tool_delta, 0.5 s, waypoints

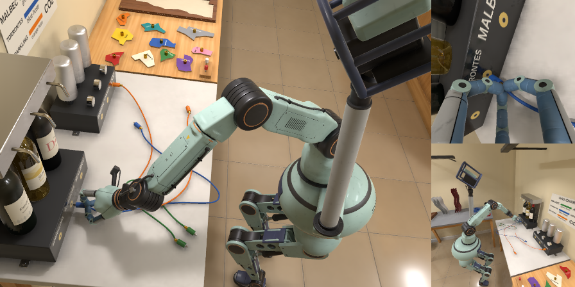R -260 1011 609, -71 66 23, 62 75 -22, 2, tips 0 -8 131, 9 4 135, -8 3 134. Base. Camera 1831, 9 75 66, 99 -12 0

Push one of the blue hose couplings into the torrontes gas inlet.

R498494505500500500498t500503498i489496492m511496493 B499500500
